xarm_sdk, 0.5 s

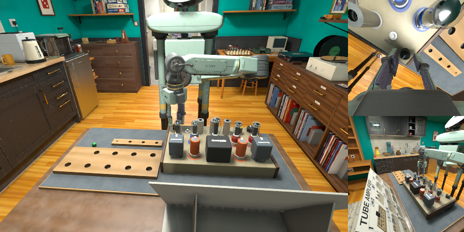R 513 -41 113, 0 0 -100, 57 -82 0, 39. Base. Camera 1203 -14 514, -88 -4 -48, -4 100 -2
arm.set_servo_cartesian([512.7, -41.3, 112.8, 179.7, 0.1, 34.6])
arm.set_gripper_position(275)
base.move(0.0, 0.0, 0.0)

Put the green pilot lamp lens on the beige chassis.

arm.set_servo_cartesian([528.1, -140.8, 136.0, 180.2, 0.3, 31.0])
arm.set_gripper_position(253)
base.move(-0.1, 0.1, 0.0)
